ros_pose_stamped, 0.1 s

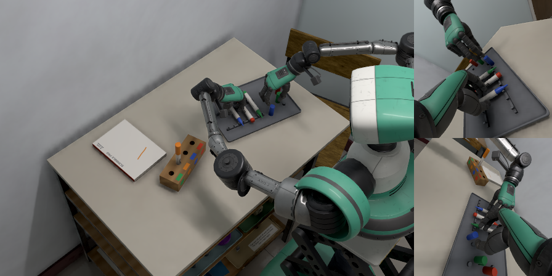R 493 -148 79, 1 2 -100, 50 87 2, 28, tips 15 25 124, 24 68 126, 6 69 125, -10 40 66, -21 39 59. L 581 -42 37, 2 -17 -99, 30 94 -15, 20, tips 15 -29 124, 21 -64 126, 4 -64 126, -12 -65 122, -28 -67 109. Base. Camera -145 918 1486, 39 -44 -80, -72 -69 3
right_pose: {position: {x: 0.4926, y: -0.1477, z: 0.0793}, orientation: {x: 0.259, y: 0.966, z: 0.009, w: 0.003}}
right_gripper: {position: 0.0281}
right_thumb: {thumb_x: 0.0149, thumb_y: 0.0253, thumb_z: 0.1244}
right_index: {index_x: 0.0238, index_y: 0.0684, index_z: 0.1256}
right_middle: {middle_x: 0.0063, middle_y: 0.0686, middle_z: 0.1249}
right_ring: {ring_x: -0.0097, ring_y: 0.0401, ring_z: 0.0658}
right_little: {little_x: -0.0211, little_y: 0.0395, little_z: 0.0594}
left_pose: {position: {x: 0.5807, y: -0.0419, z: 0.0366}, orientation: {x: 0.151, y: 0.985, z: -0.081, w: 0.025}}
left_gripper: {position: 0.0201}
left_thumb: {thumb_x: 0.0151, thumb_y: -0.0293, thumb_z: 0.1242}
left_index: {index_x: 0.0211, index_y: -0.0643, index_z: 0.1256}
left_middle: {middle_x: 0.0043, middle_y: -0.0645, middle_z: 0.1255}
left_ring: {ring_x: -0.0125, ring_y: -0.0647, ring_z: 0.1218}
left_little: {little_x: -0.0279, little_y: -0.0673, little_z: 0.1094}
base: {forward: 0.0000, left: 0.0000, turn_left: 0.000}

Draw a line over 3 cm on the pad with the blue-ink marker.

right_pose: {position: {x: 0.4925, y: -0.1480, z: 0.0789}, orientation: {x: 0.259, y: 0.966, z: 0.009, w: 0.002}}
right_thumb: {thumb_x: 0.0148, thumb_y: 0.0253, thumb_z: 0.1244}
right_index: {index_x: 0.0237, index_y: 0.0682, index_z: 0.1256}
right_ring: {ring_x: -0.0098, ring_y: 0.0400, ring_z: 0.0658}
right_little: {little_x: -0.0217, little_y: 0.0395, little_z: 0.0596}
left_pose: {position: {x: 0.5806, y: -0.0425, z: 0.0246}, orientation: {x: 0.151, y: 0.985, z: -0.081, w: 0.025}}
left_gripper: {position: 0.0202}
left_thumb: {thumb_x: 0.0154, thumb_y: -0.0298, thumb_z: 0.1242}
left_index: {index_x: 0.0211, index_y: -0.0643, index_z: 0.1248}
left_middle: {middle_x: 0.0043, middle_y: -0.0646, middle_z: 0.1258}
left_ring: {ring_x: -0.0125, ring_y: -0.0646, ring_z: 0.1218}
left_little: {little_x: -0.0278, little_y: -0.0672, little_z: 0.1094}
base: {forward: -0.0002, left: -0.0001, turn_left: 0.000}
